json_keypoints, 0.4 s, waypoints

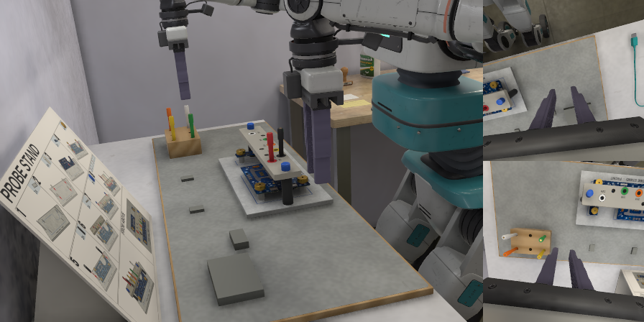R 578 -208 196, -1 1 -100, -3 100 1, 25. L 375 327 165, 0 0 -100, 0 100 0, 34. Base. Camera 550 1031 461, -7 -93 -35, -99 11 -9
{"right": {"points": [578.8, -208.7, 316.5, 578.6, -230.4, 196.3, 577.2, -185.1, 196.7]}, "left": {"points": [374.6, 327.1, 285.4, 374.6, 354.5, 165.5, 374.4, 300.3, 165.4]}, "base": [0.0, 0.0, 0.000]}

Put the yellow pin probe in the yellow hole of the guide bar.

{"right": {"points": [623.3, -269.7, 283.2, 623.6, -292.5, 163.3, 623.6, -247.2, 163.2]}, "left": {"points": [374.0, 326.8, 285.4, 374.3, 354.2, 165.5, 374.5, 300.0, 165.3]}, "base": [-0.1, 0.0, -0.001]}
